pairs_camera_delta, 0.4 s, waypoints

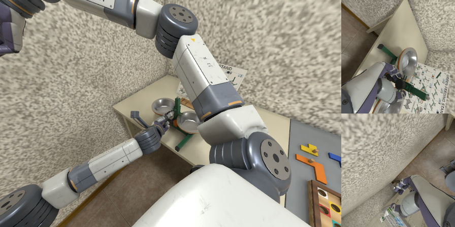R -463 -160 241, -68 51 -53, -28 48 83, 32, tips 15 23 124, 24 71 125, 6 70 125, -10 40 66, -21 39 59. L -7 7 593, 65 -53 54, 46 -29 -84, 38, tips 15 -20 124, 23 -73 126, 6 -74 125, -10 -40 66, -22 -39 60. Base. Head -47 44. Camera 1426, 0 -72 -69

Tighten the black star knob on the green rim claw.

R: position x=+0 y=+0 z=+1 grip=+1 thumb thumb_x=-1 thumb_y=+0 thumb_z=+0 middle middle_x=+0 middle_y=+0 middle_z=+0 ring ring_x=+0 ring_y=+0 ring_z=+0 little little_x=+0 little_y=+0 little_z=-1 | L: position x=+0 y=+1 z=+0 rotation rx=-25.3 ry=+19.9 rz=-20.9 grip=-14 thumb thumb_x=+0 thumb_y=-7 thumb_z=+0 index index_x=+0 index_y=+10 index_z=+0 middle middle_x=+0 middle_y=+8 middle_z=+0 ring ring_x=+0 ring_y=+0 ring_z=-1 little little_x=+0 little_y=+0 little_z=+0 | base forward=+0 left=+0 turn_left=+0.0 | head pan=+0.4 tilt=+0.1
